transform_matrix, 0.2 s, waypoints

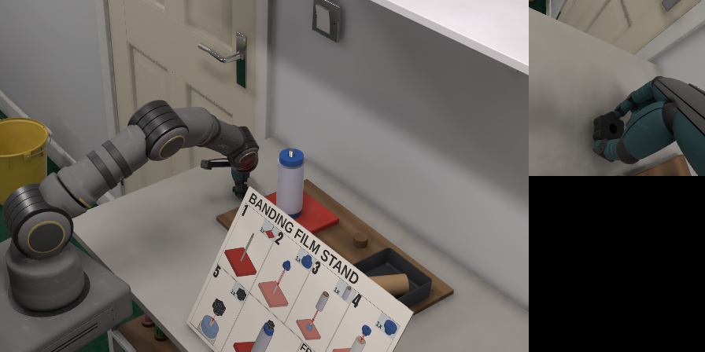R 624 56 867, 0 0 -100, 80 59 0, 16, tips 13 19 104, 14 57 105, 5 37 60. Camera -574 -1113 2050, 61 56 -57, 68 -73 2
matrix: -0.595 0.804 -0.003 0.624 0.804 0.595 -0.001 0.056 0.001 -0.002 -1.000 0.867; gripper: 0.016; thumb: 0.013 0.019 0.104; index: 0.014 0.057 0.105; middle: 0.005 0.037 0.060

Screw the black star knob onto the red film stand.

matrix: -0.595 0.804 -0.003 0.624 0.804 0.595 -0.001 0.056 0.001 -0.002 -1.000 0.887; gripper: 0.002; thumb: 0.014 0.029 0.102; index: 0.014 0.049 0.103; middle: 0.005 0.037 0.055
